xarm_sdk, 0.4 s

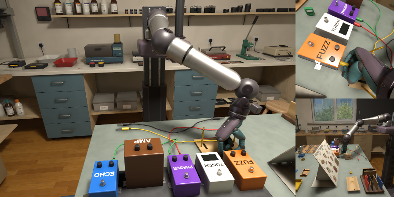R 633 197 35, 31 34 -89, -7 -93 -37, 0, tips 14 36 105, 18 57 108, 7 45 63, -10 42 56, -22 42 51. Base. Camera 1133 -158 499, -91 8 -41, 10 100 -1
arm.set_servo_cartesian([632.7, 196.9, 34.7, -157.3, -15.3, -10.5])
arm.set_gripper_position(0)
arm.move_thumb(14.3, 36.1, 104.8)
arm.move_index(18.4, 57.3, 107.5)
arm.move_middle(6.8, 44.8, 62.9)
arm.move_ring(-10.0, 42.5, 56.1)
arm.move_little(-21.9, 41.7, 50.9)
base.move(0.0, 0.0, 0.0)

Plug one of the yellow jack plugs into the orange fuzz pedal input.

arm.set_servo_cartesian([629.3, 195.1, 35.3, -157.0, -15.4, -10.1])
arm.move_thumb(21.8, 58.4, 89.9)
arm.move_index(23.8, 34.0, 90.3)
arm.move_middle(6.8, 44.8, 62.8)
arm.move_ring(-10.2, 42.7, 56.0)
arm.move_little(-21.5, 41.7, 50.8)
base.move(0.7, 0.1, 0.0)
